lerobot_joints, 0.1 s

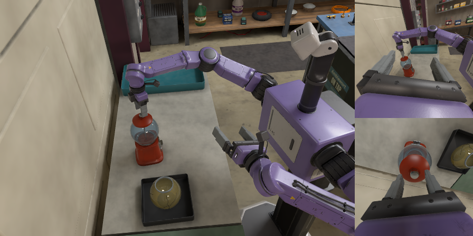R joints 121 41 54 55 81 111 139, 621 -402 322, 2 -1 -100, -21 98 -1, 56. L joints 147 68 59 118 21 -48 101, 414 78 558, 7 -99 -7, -92 -4 -38, 94. Torso joints 840. Base. Camera 735 632 1222, -19 -70 -69, -95 32 -6
{"right_j1.pos": 121.5, "right_j2.pos": 40.7, "right_j3.pos": 54.0, "right_j4.pos": 54.9, "right_j5.pos": 80.5, "right_j6.pos": 111.0, "right_j7.pos": 139.0, "right_grip.pos": 59, "left_j1.pos": 146.8, "left_j2.pos": 67.9, "left_j3.pos": 58.7, "left_j4.pos": 117.9, "left_j5.pos": 21.5, "left_j6.pos": -48.2, "left_j7.pos": 101.3, "left_grip.pos": 100, "t1.pos": 840.3, "forward.pos": 0.0, "left.pos": 0.0, "turn_left.pos": 0.0}

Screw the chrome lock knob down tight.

{"right_j1.pos": 135.5, "right_j2.pos": 54.3, "right_j3.pos": 51.1, "right_j4.pos": 77.1, "right_j5.pos": 75.3, "right_j6.pos": 106.3, "right_j7.pos": 149.3, "right_grip.pos": 100, "left_j1.pos": 147.0, "left_j2.pos": 67.9, "left_j3.pos": 58.7, "left_j4.pos": 118.2, "left_j5.pos": 21.3, "left_j6.pos": -47.9, "left_j7.pos": 101.5, "left_grip.pos": 100, "t1.pos": 839.9, "forward.pos": 0.1, "left.pos": 0.0, "turn_left.pos": 0.0}
